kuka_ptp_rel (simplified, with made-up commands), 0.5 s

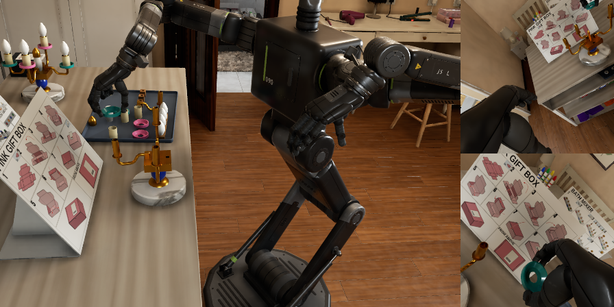R joints 106 52 -104 112 64 -75 78, 496 -228 1072, -2 0 -100, 98 -22 -2, 49, tips 15 15 124, 23 78 126, 6 79 125, -11 43 56, -22 42 51. L joints 68 121 -38 140 117 -64 9, 236 341 1184, 1 0 -100, -94 33 -1, 96, tips 15 12 123, 21 -106 124, 4 -106 125, -13 -107 122, -28 -104 102. Torso joints 356. Base. Camera 858 912 1652, -49 -70 -52, -84 54 5

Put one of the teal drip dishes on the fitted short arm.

R: PTP_REL {A1 0.84, A2 -16.23, A3 1.99, A4 -10.74, A5 4.54, A6 -2.60, A7 3.92}
R: GRIP(34.5)
L: PTP_REL {A1 -0.03, A2 -0.03, A3 0.13, A4 0.01, A5 0.02, A6 -0.05, A7 0.08}
